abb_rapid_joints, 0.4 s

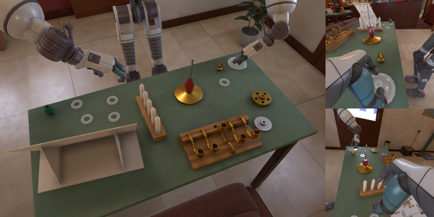R joints 124 66 -136 110 -44 40 136, 535 -264 262, -28 17 -94, 49 87 1, 64, tips 22 16 153, 33 100 155, 9 100 154. L joints 73 77 -106 90 141 -54 -77, 397 454 30, -42 -20 -89, -44 90 0, 25, tips 24 -27 133, 25 -89 135, 9 -54 92. Torso joints 549. Base. Camera 1267 -291 941, -58 20 -79, 32 95 0
T_ROB_R: MoveAbsJ [124.2,65.8,-136.4,109.6,-43.8,40.0,136.1], vmax, fine, tool0;
T_ROB_R: g_MoveTo 63.6;
T_ROB_R: Set_thumb [21.7,15.8,153.5];
T_ROB_R: Set_index [33.4,99.7,154.9];
T_ROB_R: Set_middle [8.9,99.9,154.4];
T_ROB_L: MoveAbsJ [73.4,76.8,-106.5,89.5,140.8,-53.8,-77.4], vmax, fine, tool0;
T_ROB_L: g_MoveTo 24.7;
T_ROB_L: Set_thumb [23.9,-26.7,133.5];
T_ROB_L: Set_index [24.9,-89.4,135.0];
T_ROB_L: Set_middle [8.9,-54.1,92.4];
Set_torso [548.8];
Set_base [0.0,0.0,0.0];

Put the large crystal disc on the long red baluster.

T_ROB_R: MoveAbsJ [124.1,65.7,-136.4,109.6,-43.8,40.0,136.1], vmax, fine, tool0;
T_ROB_R: g_MoveTo 63.4;
T_ROB_R: Set_thumb [21.8,15.9,153.5];
T_ROB_R: Set_index [33.4,99.6,154.9];
T_ROB_L: MoveAbsJ [71.0,74.9,-106.1,87.1,142.2,-53.1,-79.8], vmax, fine, tool0;
T_ROB_L: g_MoveTo 24.9;
T_ROB_L: Set_thumb [23.9,-26.6,133.5];
T_ROB_L: Set_index [24.3,-89.8,135.4];
